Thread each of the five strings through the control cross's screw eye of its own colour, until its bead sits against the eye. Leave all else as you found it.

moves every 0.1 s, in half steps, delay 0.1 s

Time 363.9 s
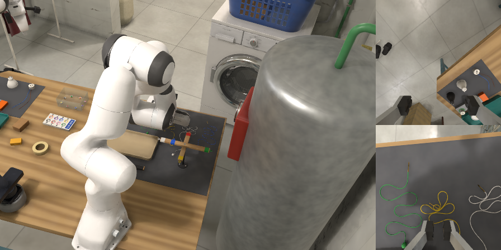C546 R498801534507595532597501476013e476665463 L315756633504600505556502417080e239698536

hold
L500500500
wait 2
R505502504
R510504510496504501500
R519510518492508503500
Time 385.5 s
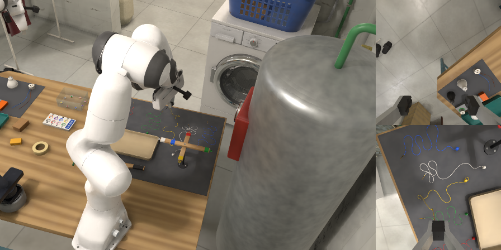C546 R498777532519598489448500415000e470654447 L314756633504600505556502417080e238698536

R453484405497520502500
R453486405498518501500
R456488406498520501500
R456490406496520501500
R460494405496518501500
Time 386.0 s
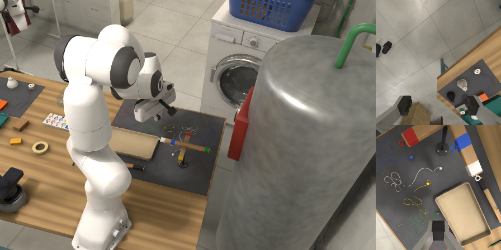C546 R486773506516598484432499427000e450646430 L314756633504600505556502417080e238698536

R470498402498518501500
R483500402497520500500e431502437
R504500406494520502500e443506445
R522496410492520503500
R544486419494520502500
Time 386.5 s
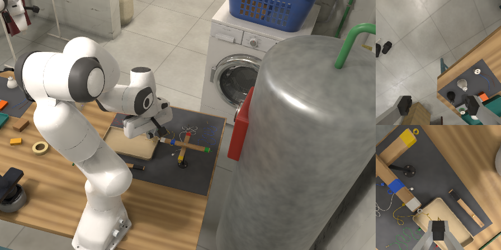C546 R484773480511597479419497441000e433647413 L314756633504600505556502417080e238698536

R561474428496520501500
R572468440494520499500
R578468451496518498500
R575472463498516497500
R568478473499514496500
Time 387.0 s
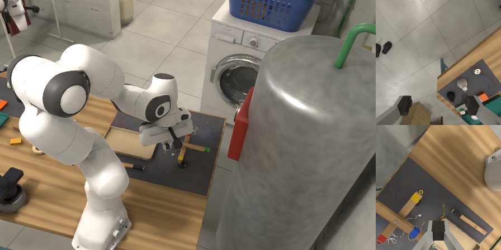C546 R504765465507597476410496456000e429648410 L314756633504600505556502417080e238698536

R552490483499510496500
R537502489499508496500
R522508496
R509510498
R503508500
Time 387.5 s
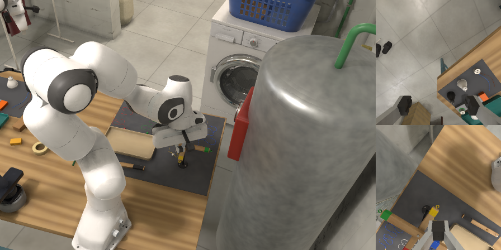C546 R512765463508597475408498462000e434646414 L314756633504600505556502417080e238698536

R500506500
hold
hold
hold
hold
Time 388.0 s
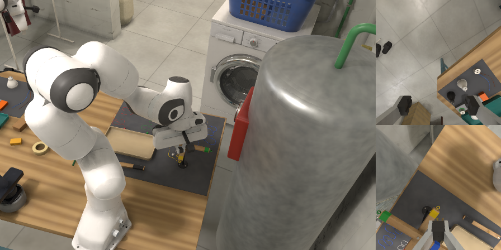C546 R512766463508596475408498462000e435646414 L314756633504600505556502417080e238698536

hold
hold
hold
hold
hold
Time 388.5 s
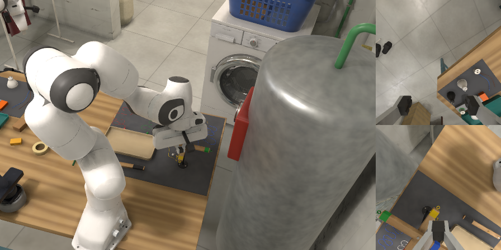C546 R512766463508596475408498462000e435646414 L314756633504600505556502417080e238698536

hold
hold
hold
hold
hold
